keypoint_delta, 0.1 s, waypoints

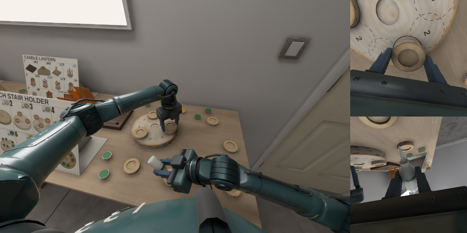R -49 415 206, -79 52 32, -38 0 -93, 28. L -25 477 457, 1 100 0, 83 -1 55, 69. Base. Head 12 42. Camera 540, 0 67 74, 100 0 0

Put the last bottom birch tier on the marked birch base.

R500500500489500474511500526 L499502500488500493512500508 B500500500
